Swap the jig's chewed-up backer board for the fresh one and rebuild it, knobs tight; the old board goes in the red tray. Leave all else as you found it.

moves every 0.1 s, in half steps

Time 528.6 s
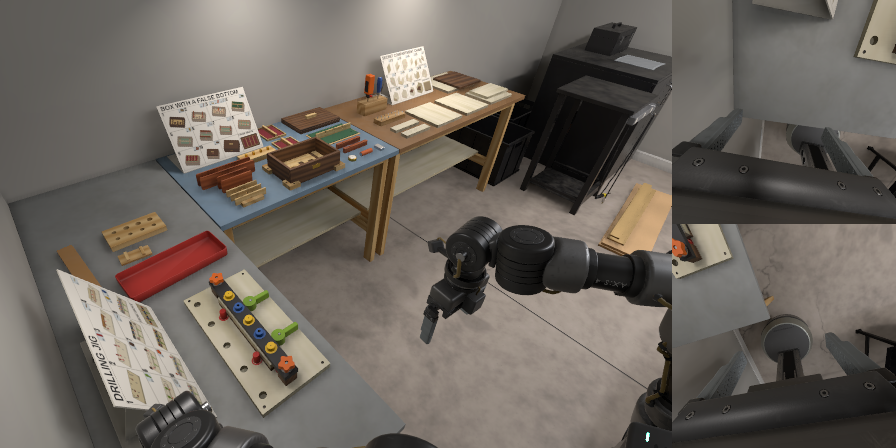C539 R561660367500600500579500561110e631596337 L454687302500600500580501561110e519603274

hold
R500498500 L500496500
R500490500e500490500 L500490500e500490500
R500480500e500478500 L500480500e500480500
R500470500e500468502 L500470500e500470502
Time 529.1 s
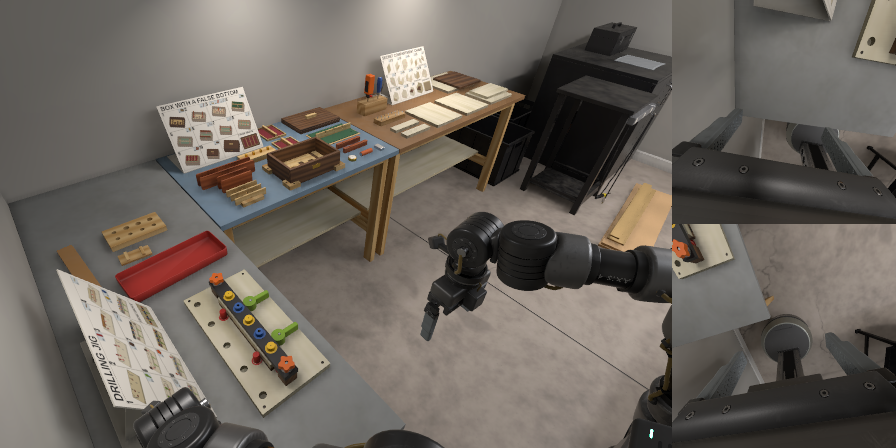C539 R561657367500600500579500561110e631593337 L454684302500600500580501561110e519601274

R502462500e500462500 L502462500e500462500
R502454500e500458498 L502454500e500458498
R500448498e500458496 L500448500e502456496
R500452498e500458498 L500450500e500456498
R500456500e500458498 L500456498e500458498
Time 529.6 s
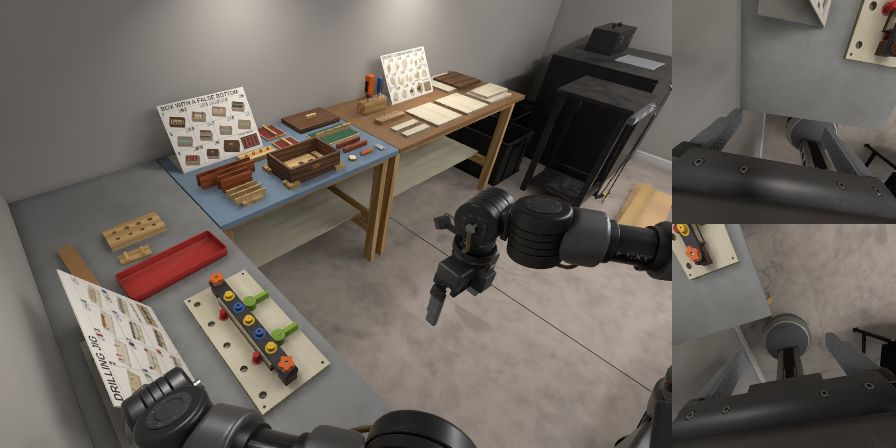C539 R561644367500600500579500561110e631582337 L454671302499600500580501561110e519590274

R500456502e500458500 L500458500e500458498
R500458500e500458500 L500458500e500458500
R500460500e500458502 L500460500e500458502
R502460500e500458502 L500460500e500458502
R500458500e500458500 L502458500e500458500
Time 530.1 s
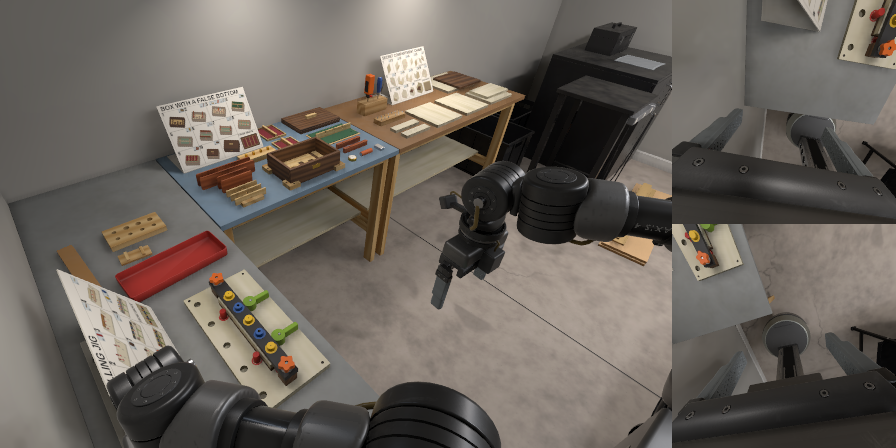C539 R561632367500600500579500561110e631571337 L454660302500600500580501561110e519578274

R500460500e500458500 L502460500e500458500
R500458500e500458500 L500458500e500458500
R500456500e500458500 L500456500e500458500
R500456500e500458500 L500456500e500458500
R502458500e500458500 L500458500e500458500
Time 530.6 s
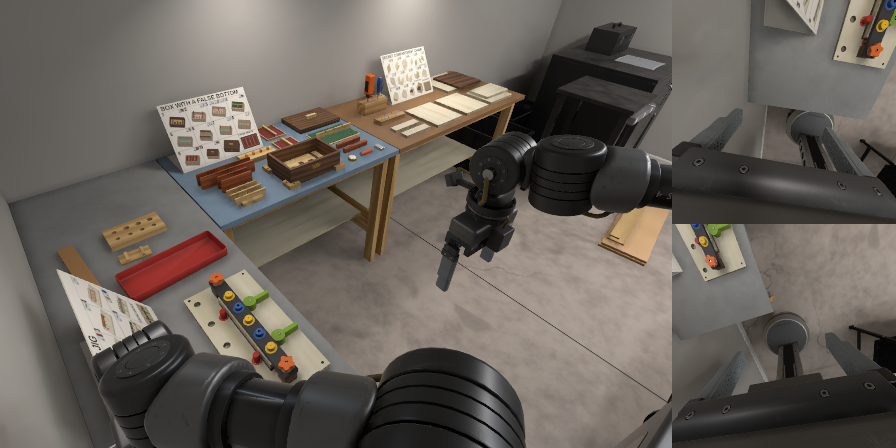C539 R561621367500600500580500561110e630559337 L454648302500600500580501561110e519567273

R502458500e500458500 L500458500e500458500
R500460500e500458500 L500460500e500458500
R500460500e500458500 L500460498e500458500
R500460500e500458500 L500460500e500458500
R500458500e500458500 L500458500e500458500
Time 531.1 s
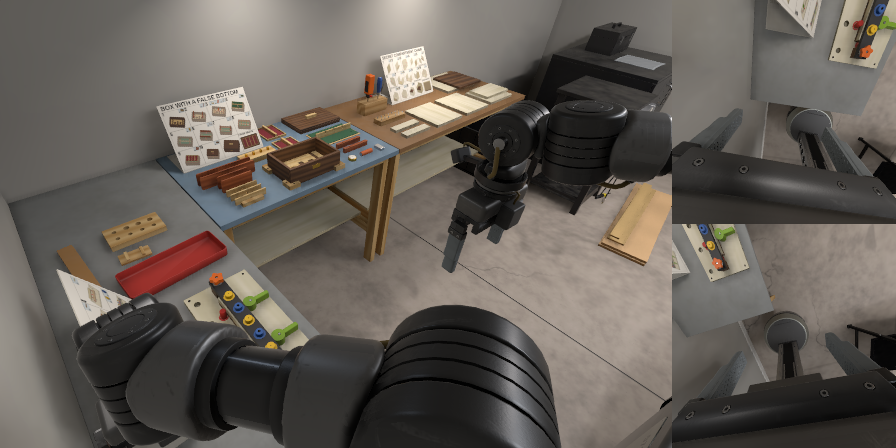C539 R561609367500600500579500561110e631548337 L454637302500600500580501561110e519555273

R500456500e500458500 L502456500e502458500
R500460500e500458502 L502458500e502458502
R502466500e502458504 L500466500e500460504
R502476500e502466506 L500478500e498468504
R500488500e500480504 L500488500e500482502
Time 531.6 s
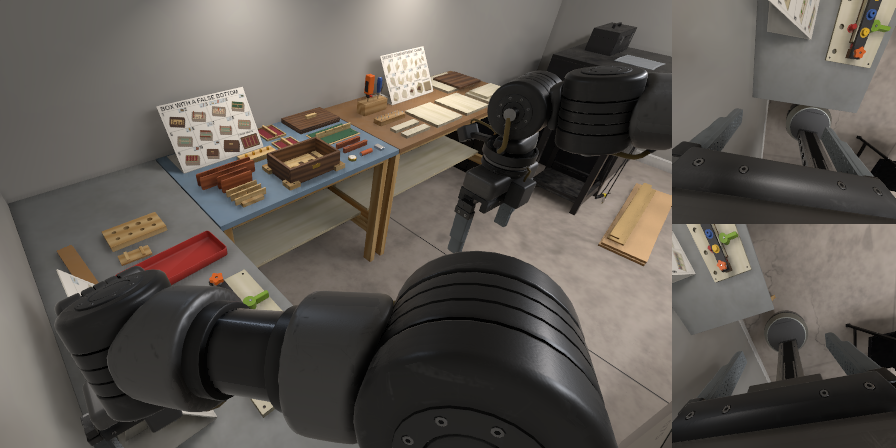C539 R561601367500600500580500561110e631537337 L454628302500600500580501561110e519545274

L500494500
hold
hold
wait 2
R500498500 B500500499
R500498500 B500500494
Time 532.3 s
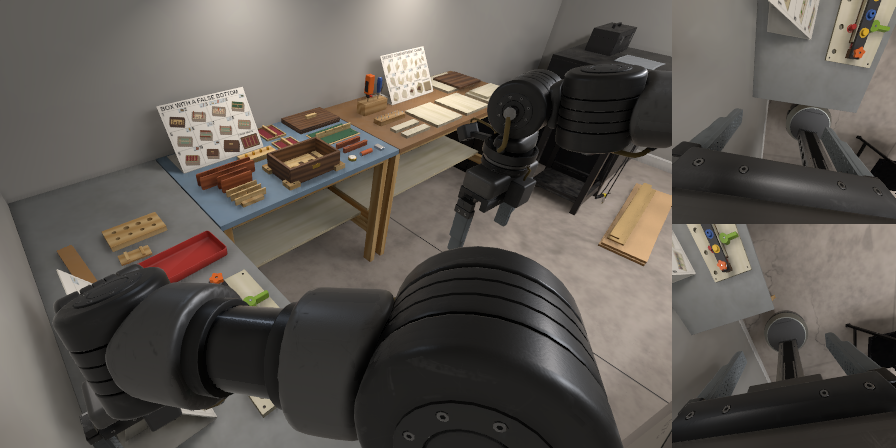C539 R561601367500600500580500561110e631536337 L454628302500600500580501561110e519544274

B501500486
B502500477
L502498504 B502500469
R504500504 B502500461
B503500454
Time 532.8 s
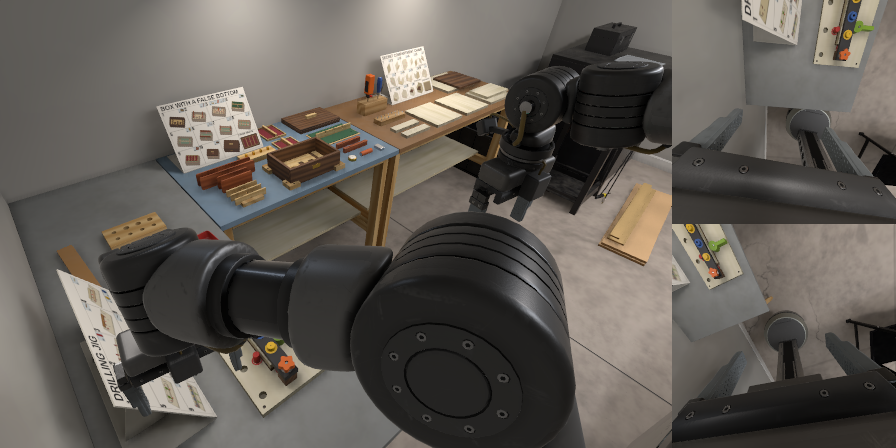C539 R570600372500600500585500553110e637536336 L458628318500600500585500553110e520544284

L502500500 B503500447
R502500500 B504500441
L502500502 B504500436
B504500430
B504500426
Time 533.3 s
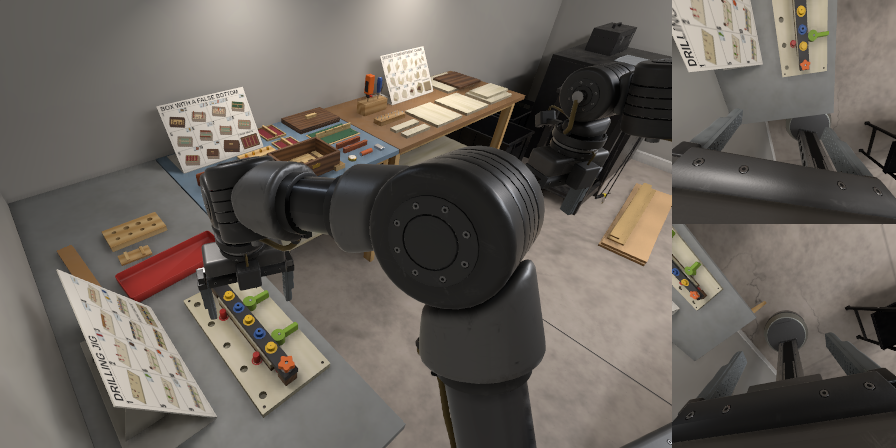C539 R595601381500600500595500532110e651536331 L473628354500600500595500532110e525544307

B505500423
B506500420
L502498500500502500500 B505500418
R502500500 B505500417
B505500416
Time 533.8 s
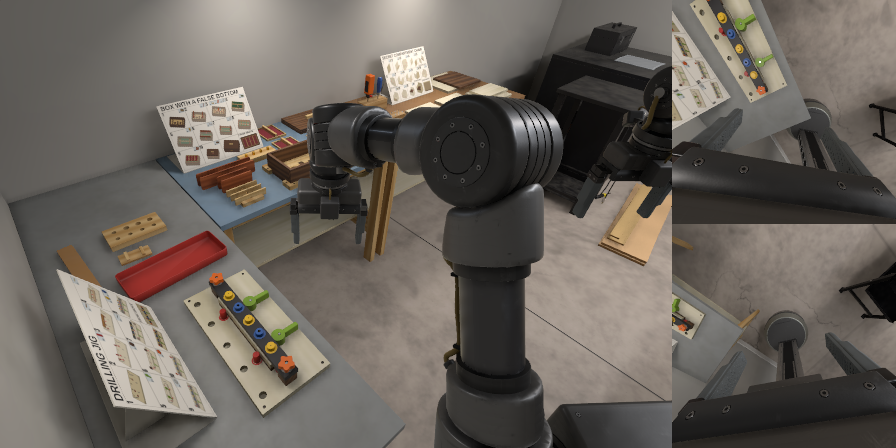C539 R629601384500600500600500503110e668536319 L504628395500600500600500502110e540544334

B506500417
B505500419
B505500422
L498500498 B505500424
B505500428
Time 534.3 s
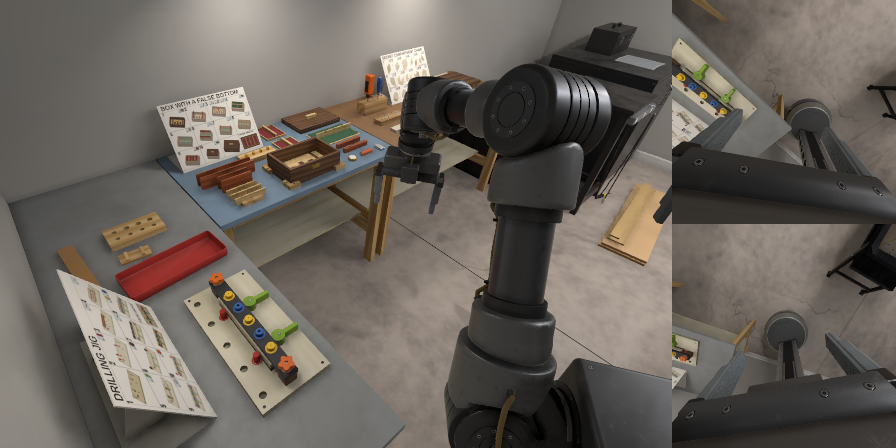C539 R659601378500600500597500475110e680536304 L542628422499600500597501475110e563544355

B504500434
B504500440
B504500446
R496498500 B503500451
B502500459
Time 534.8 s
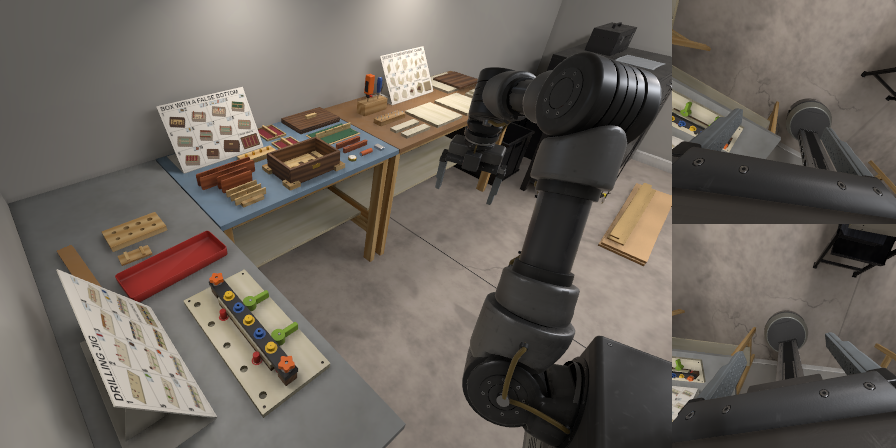C539 R685600365500600500588500452110e686536290 L582628437499600500587501451110e583544366

B502500467
L496498498500498500500 B502500476
B502500483
R496500502 L496500500 B501500491
B501500499
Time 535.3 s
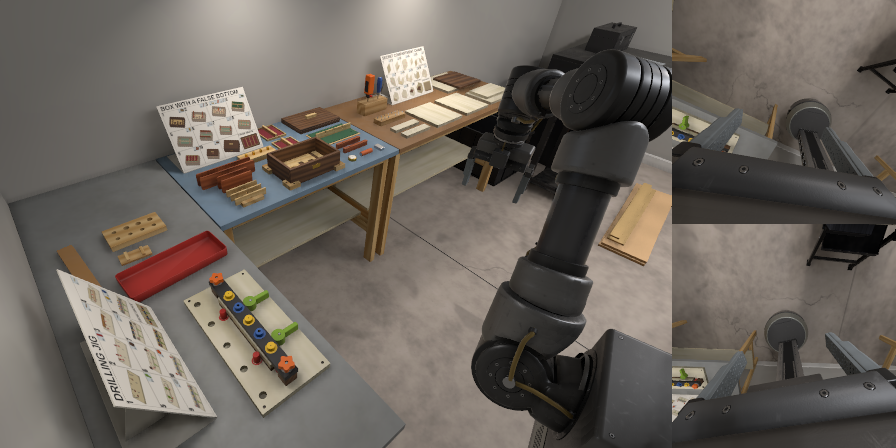C539 R692600360500600500583500445110e687536284 L596628440499600500583501445110e591544369

B504500505
B508500509
B513500513
B517500517
B521500520
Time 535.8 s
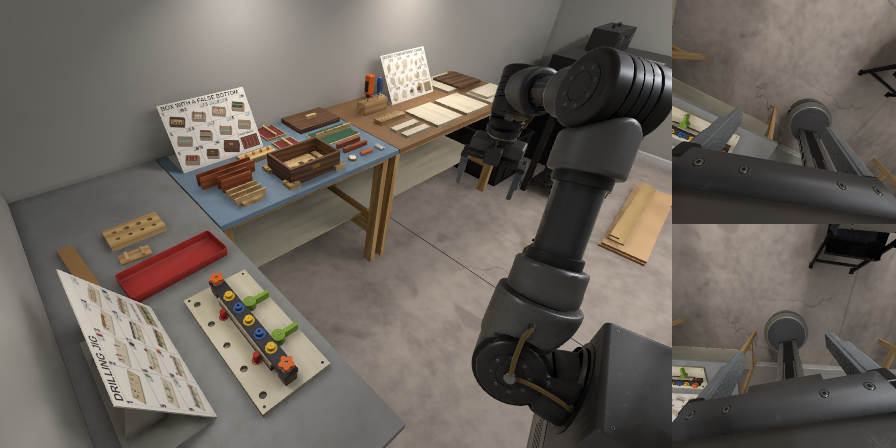C539 R691600367500600500585500448110e690536292 L592627443499600500585501448110e590544373

L500502504 B525501524
R500500502 B529501528
B532501531
B536501534
L500500500 B540501539
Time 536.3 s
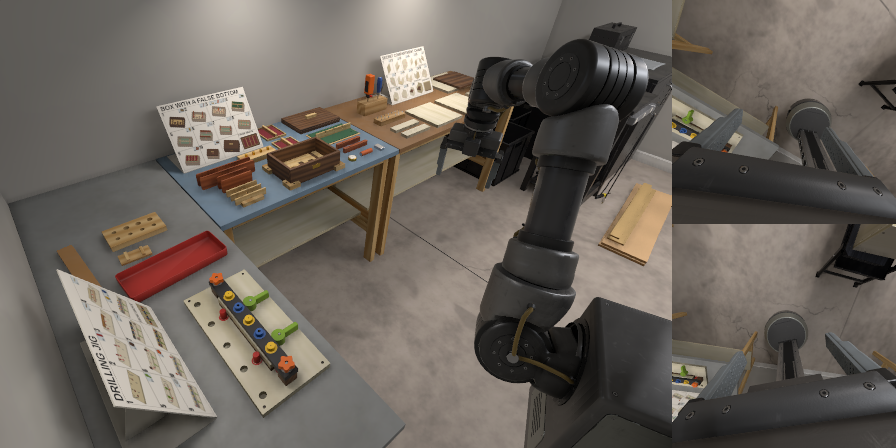C539 R689600389500600500591500458110e695536314 L582628454499600500591501458110e587544384

B544502543
B546502546
R496500502 B550502548
B554502552
L498502502 B556503556
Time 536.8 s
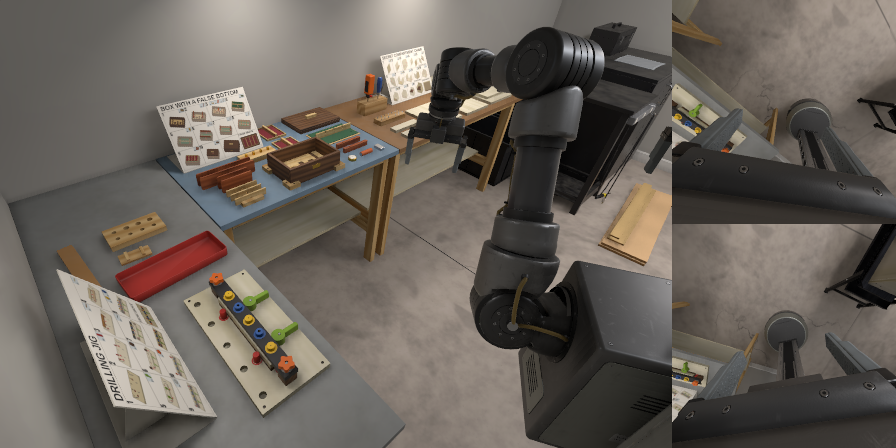C539 R680600424500600500597500475110e700536351 L563627468499600500597501475110e581544400

B558503559
B561503559
B564504562
B566504566
B568505567
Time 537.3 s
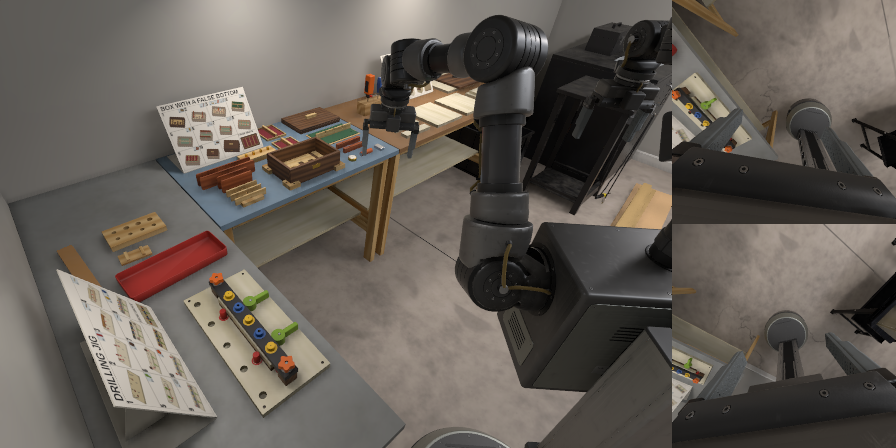C539 R662600461500600500600500496110e695536399 L538628480499600500600501496110e569544419

R496500502 B570505568
B570505568
B572505569
B573505571
B574505572
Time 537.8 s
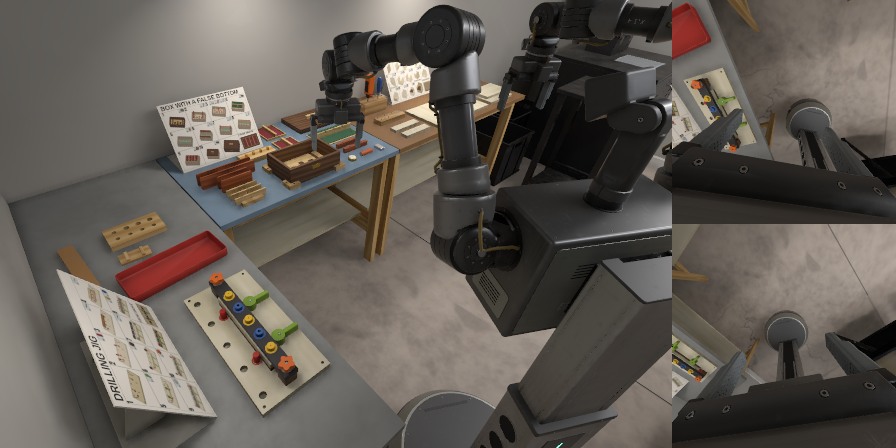C539 R624600506500600500597500525110e676536451 L501628488499600500597501525110e549544437

L496500498 B575506574
B575506573
L496500498 B576506572
B576505572
B575505572
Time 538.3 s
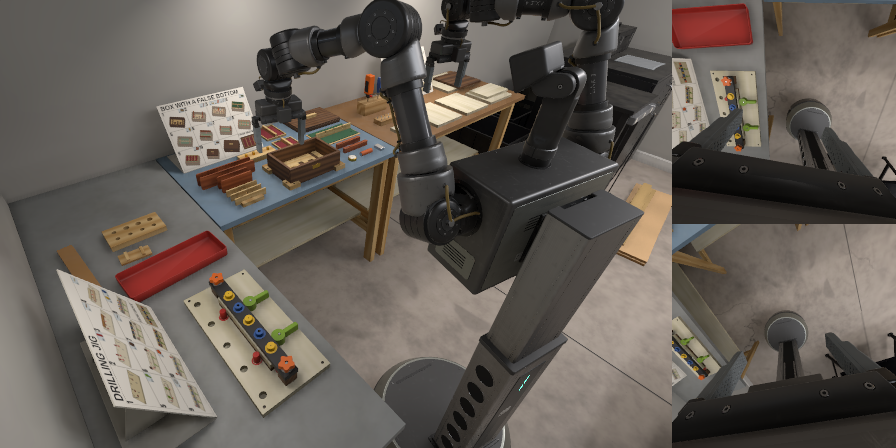C539 R577601537500600500586500551110e642536499 L463628485500600499586501551110e524544449

B575506574
B573506572
B572505569
B572505568
B570505567
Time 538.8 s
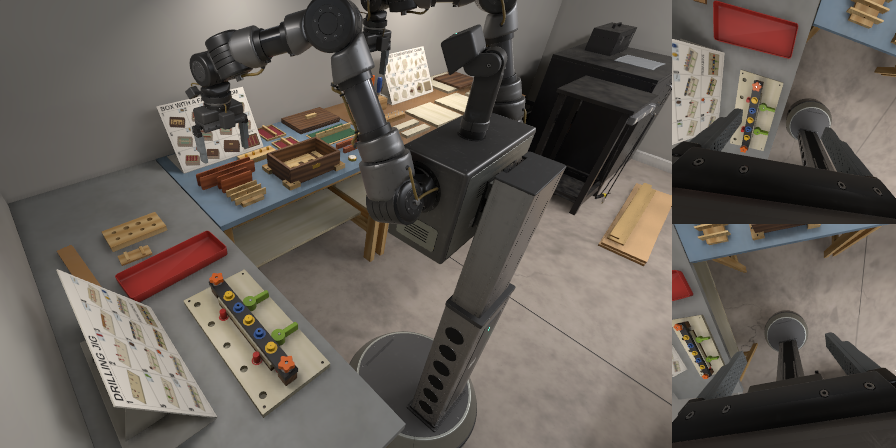C539 R523600552500600500568500573110e597536535 L429628471500600499568501573110e497544454

B568505565
B567505563
B565504560
B562504557
B559503555
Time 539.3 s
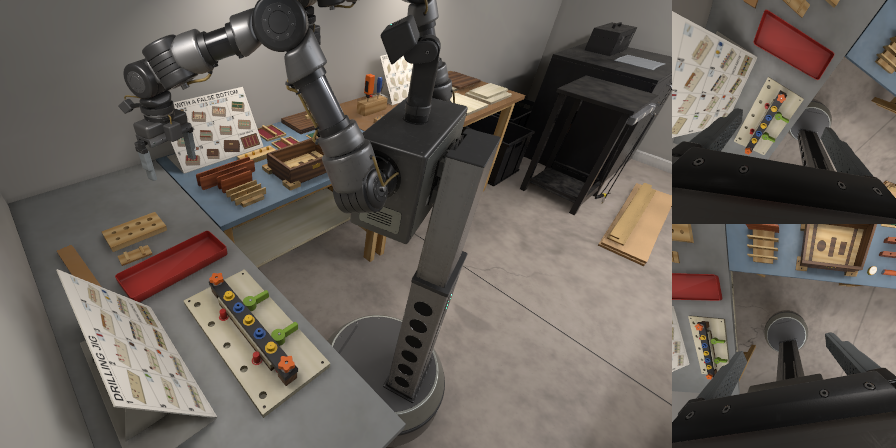C539 R473601553500600500548500588110e549536555 L402628451500600499548501588110e473544451

B557503552
B555503551
B551503548
L500500500 B548502543
B545502539
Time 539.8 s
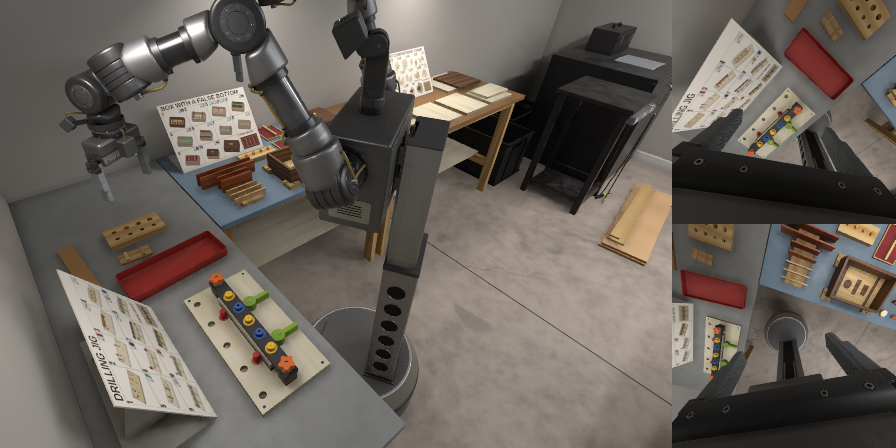C539 R434601545500600500529500596110e508536562 L385628431500600499530500596110e454544445

L504498500 B542501538
R504498502 B538501534
B535501532
B530501528
B527501523
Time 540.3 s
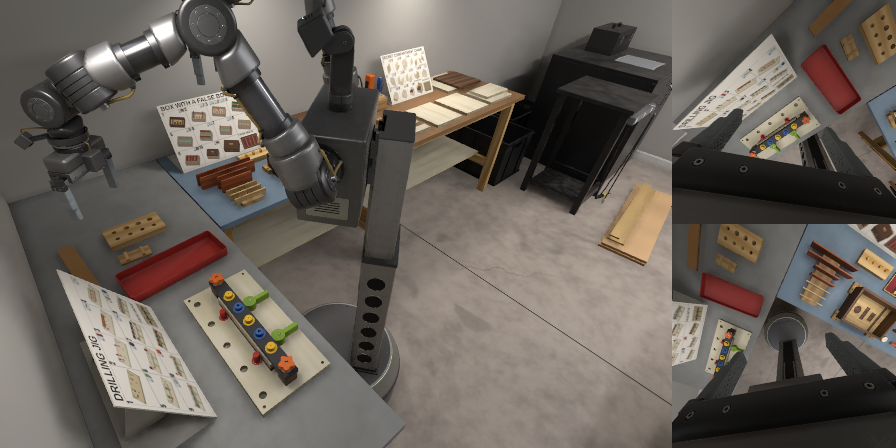C539 R410600536500600500517500599110e479536562 L376628416500600499517501599110e442544439

L502498500 B523500519
L502498502 B519500516
L502498504 B514500514
B511500511
B507500507
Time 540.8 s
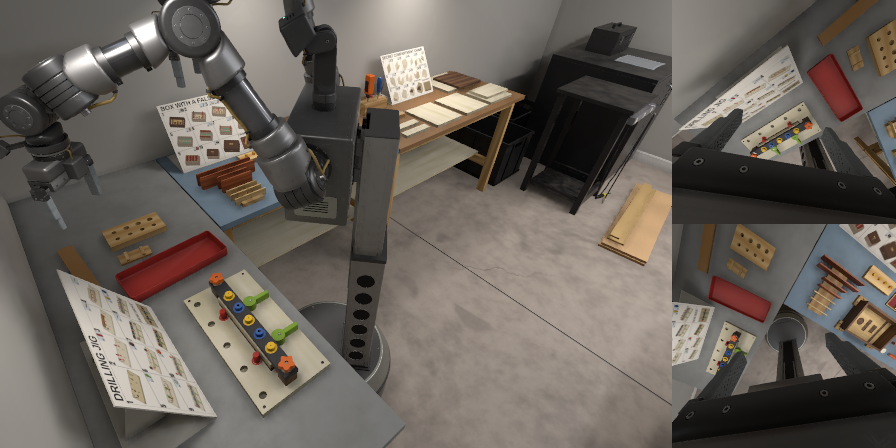C539 R397600530500600500510500600110e466536561 L371628408500600499510501599110e436544436

hold
B500500507
R504500502 B499500515
B500500525
R500500496 B500500533
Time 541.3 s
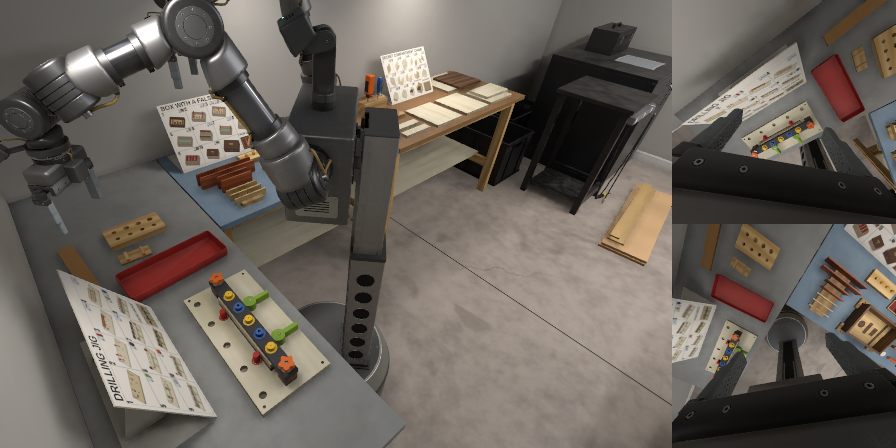C539 R395600526500600500506500600110e463536559 L374627403500600499506501600110e438544433

L500502494 B500500540
B500500548
B500500556
R502498500 B499500562
R502498498 B499500567
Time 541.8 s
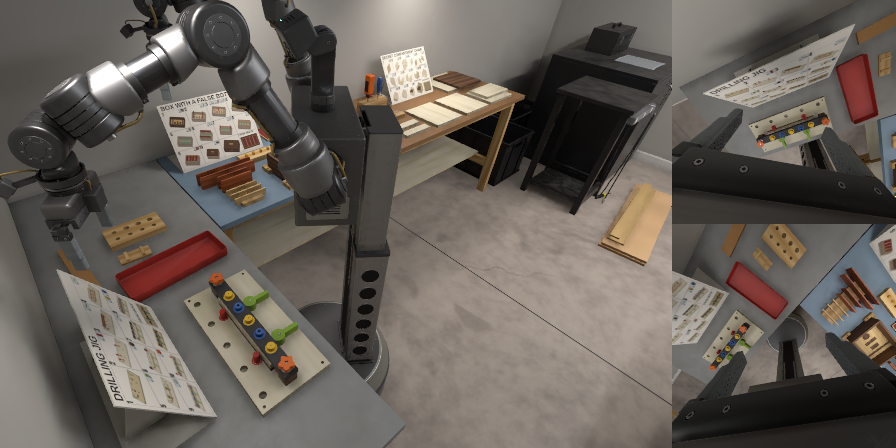C539 R392601504500600500487500599110e453536550 L395628379500600499487501599110e452544422

L502500498 B500500573
B500500576
R500500498 B500500579
L502500500 B500500581
B500500582
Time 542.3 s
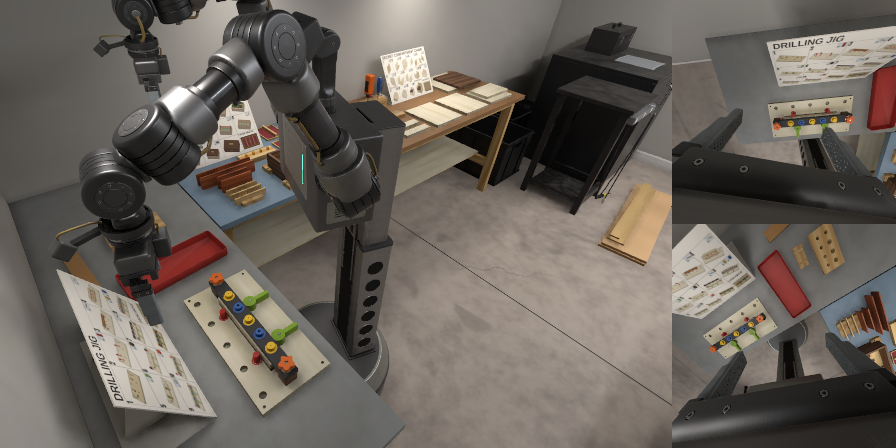C539 R395601474500600500462500593110e440536532 L430628354501600500462501593110e476544409

B499500581
B499500579
B499500578
B500500575
B500500570
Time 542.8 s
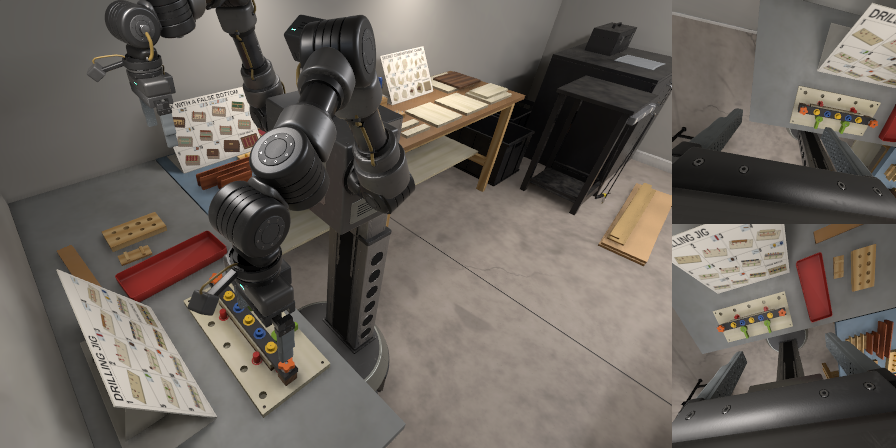C539 R410600440500600500434500575110e434536511 L482628338501600500434500575110e505544404

B500500564
L498498502 B500500558
B500500551
R498500504 B499500544
L498500502 B499500535
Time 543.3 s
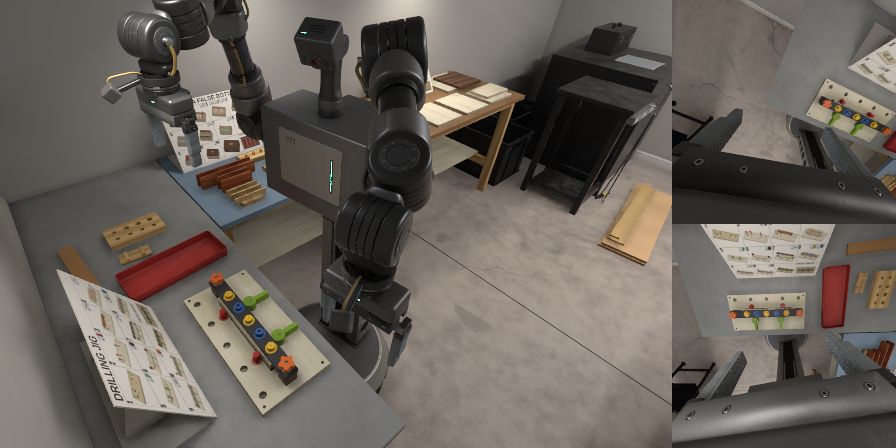C539 R425600421500600500420500560110e434536496 L516628336500600500420500560110e525544406

B500500527
L496500502 B500500518
R496500502 L494500500 B500500508
R496500502
hold
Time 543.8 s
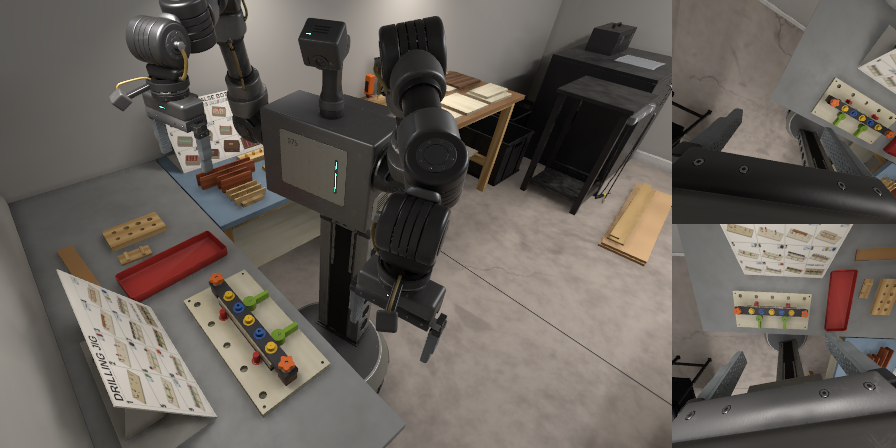C539 R429600416500600500416500555110e434536492 L525628337501600500416500555110e530544407

hold
hold
hold
B498500498
B488500491
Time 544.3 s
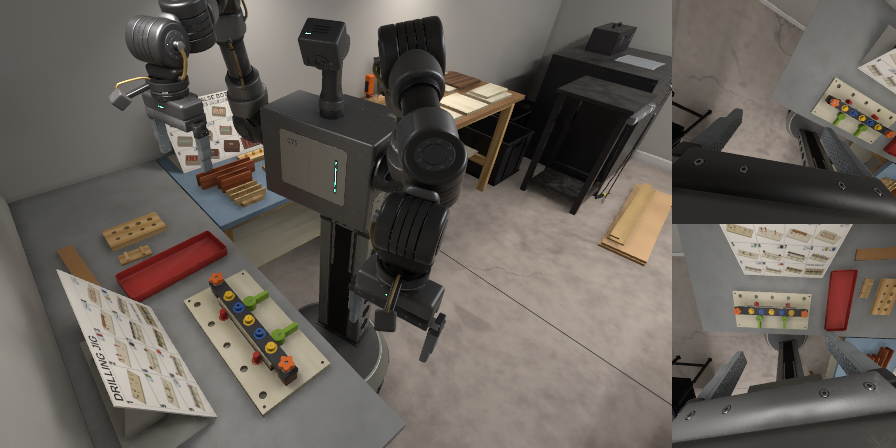C539 R429600417500600500416500555110e434536492 L525628337501600500417501555110e530544408

B474500481
B467501476
R507492519 B471500479
B484500490
hold
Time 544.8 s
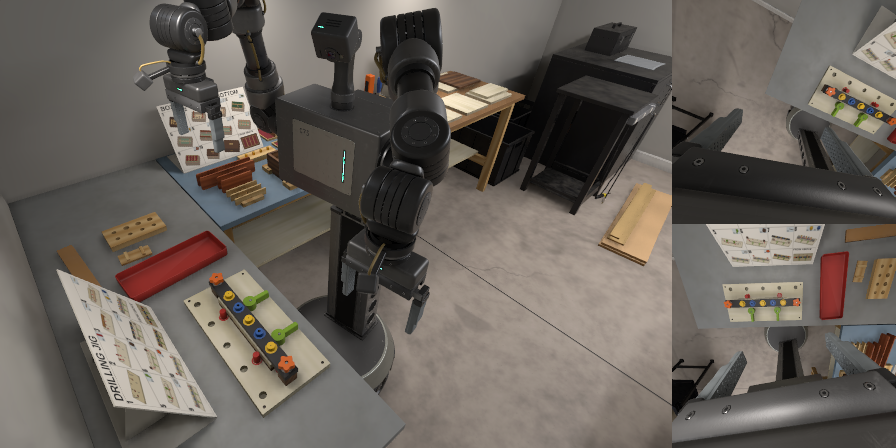C539 R432599436500600499420500561110e441536508 L523626350500600499420501561110e531544417

hold
hold
hold
hold
R507494517
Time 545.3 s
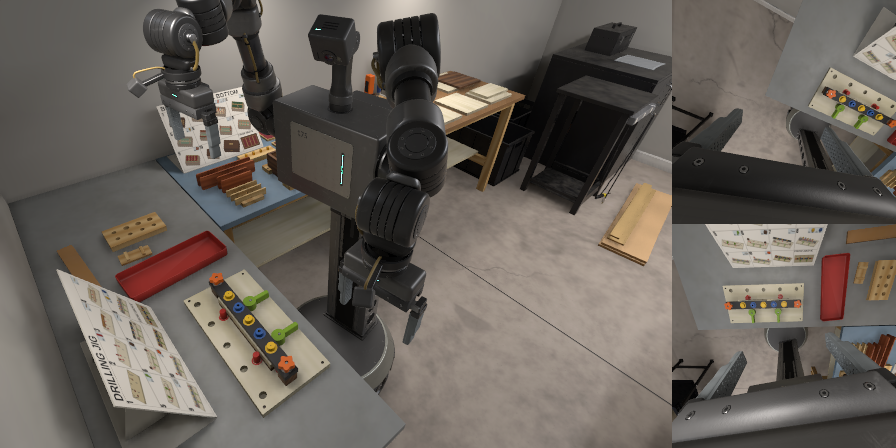C539 R430600432500600500420500561110e441536507 L521628346501600500420501561110e531544417

hold
hold
hold
R496522500500532500460 L498500498500500500460
R497542510500564500460 L502496506500500500460
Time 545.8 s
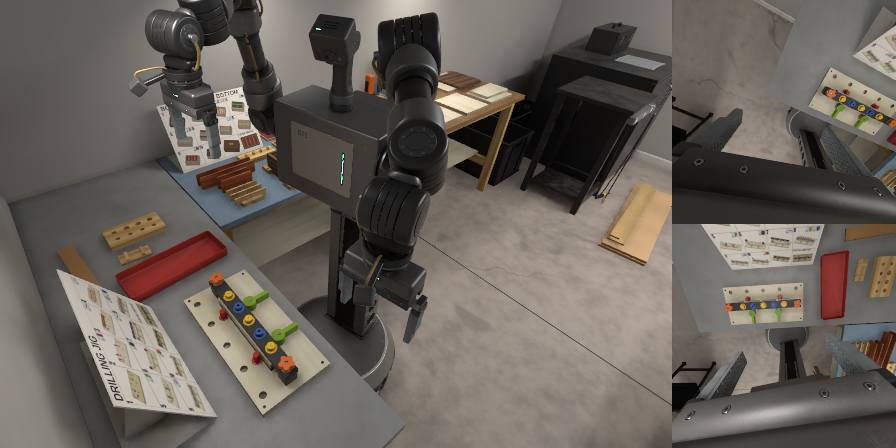C539 R430602432500600500426500568110e440536507 L521628346501600500420500561108e531544417

R495556514500580500460e443514490 L502496506500500500460
R491562509500586500460e417526480 L500498502500500500465
R490564505500588500465e406536475
R490566503500590500500e418538476
R492564505500590500500e431534479
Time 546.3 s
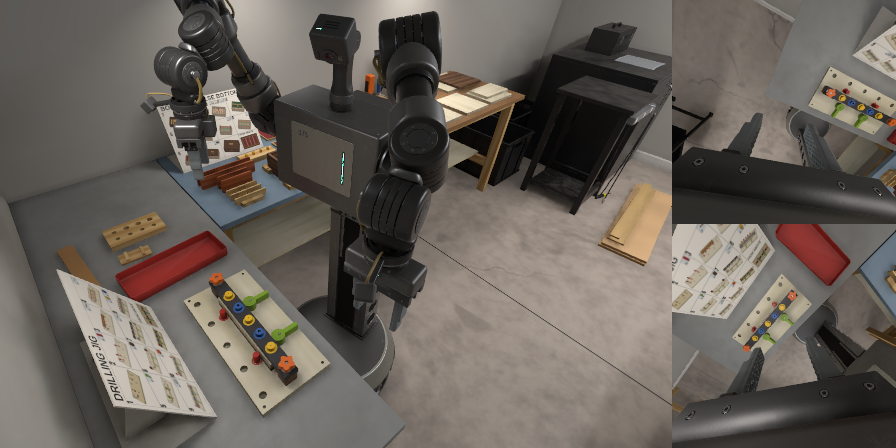C539 R428619435500600500498500600058e419544502 L521628347501600500420500561058e531544417

R495560510500588500500e441534482
R495560512500588500500e445536482
R493564510500590500500e449538480
R492564505500590500500e453538480
R492564505500590500500e457540481 L498502498
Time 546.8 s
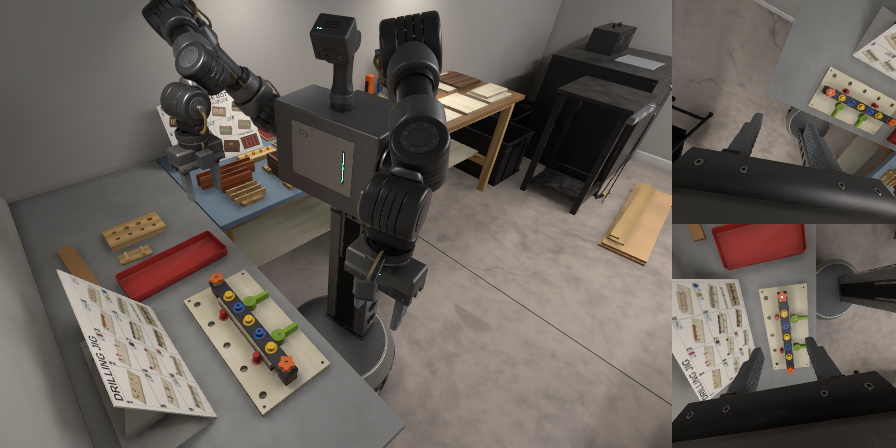C539 R427636437500600500573500568058e405554497 L521628347501600500420500561058e531544417

R493562508500590500500e459540481
R495562508500590500500e461542479
R493564508500590500500e465542479
R493564508500590500500
R493564508500590500500
